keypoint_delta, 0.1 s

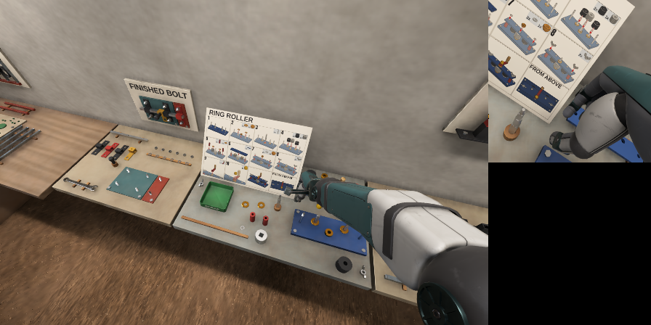R 186 633 405, -18 98 6, 29 -1 96, 14, tips 15 26 124, 16 66 125, 6 43 74. Base. Head 66 49. Camera 773, 0 76 66, 100 0 0

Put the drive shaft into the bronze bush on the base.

R472496512499500504494500495t500502500i500498500m500500499 B500500500 E499500
